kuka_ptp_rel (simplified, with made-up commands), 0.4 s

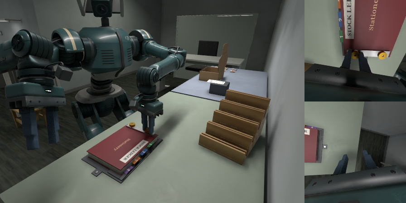R joints 60 79 -47 110 -112 89 -9, 467 -446 184, 40 -20 -90, 51 -77 39, 46. L joints 84 -6 -93 70 -96 86 -13, 447 -107 57, 1 1 -100, -100 -1 -1, 22. Torso joints 327. Base. Camera 849 -502 410, -64 66 -39, 72 70 1

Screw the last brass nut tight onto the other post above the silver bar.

L: PTP_REL {A1 0.96, A2 -0.19, A3 -1.36, A4 0.12, A5 1.16, A6 -0.80, A7 -47.89}
L: GRIP(20.3)
